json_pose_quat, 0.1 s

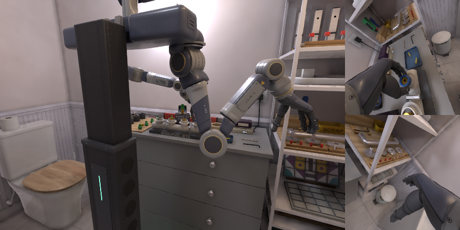R 209 -566 188, 0 1 -100, 50 -87 -1, 96, tips 15 -12 123, 21 106 124, 4 106 125, -13 107 122, -28 104 102. L 446 -125 112, 0 0 -100, -43 90 0, 31, tips 15 -22 125, 24 -68 125, 6 -68 125, -10 -43 56, -22 -41 51. Base. Camera -524 -485 388, 85 47 -24, 48 -88 -1
{"right": {"position": [0.209, -0.566, 0.188], "rotation": [0.004, -0.966, -0.259, 0.000], "gripper": 0.096, "thumb": [0.015, -0.012, 0.123], "index": [0.021, 0.106, 0.124], "middle": [0.004, 0.106, 0.125], "ring": [-0.013, 0.107, 0.122], "little": [-0.028, 0.104, 0.102]}, "left": {"position": [0.446, -0.125, 0.112], "rotation": [0.001, -0.219, 0.976, 0.001], "gripper": 0.031, "thumb": [0.015, -0.022, 0.125], "index": [0.024, -0.068, 0.125], "middle": [0.006, -0.068, 0.125], "ring": [-0.010, -0.043, 0.056], "little": [-0.022, -0.041, 0.051]}, "base": [0.000, 0.000, 0.000]}

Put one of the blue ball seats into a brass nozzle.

{"left": {"rotation": [0.001, -0.220, 0.976, 0.002], "gripper": 0.036, "thumb": [0.015, -0.019, 0.125], "index": [0.024, -0.072, 0.125], "middle": [0.006, -0.072, 0.125], "ring": [-0.010, -0.042, 0.056], "little": [-0.021, -0.041, 0.051]}}
